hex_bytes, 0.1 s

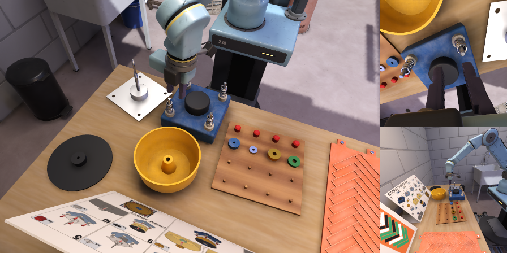R -12 454 423, -3 100 -4, -83 0 56, 25. Base. Camera 605, 2 82 58, 100 -3 0

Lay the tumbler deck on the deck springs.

800800800800800800A7B8006A4804
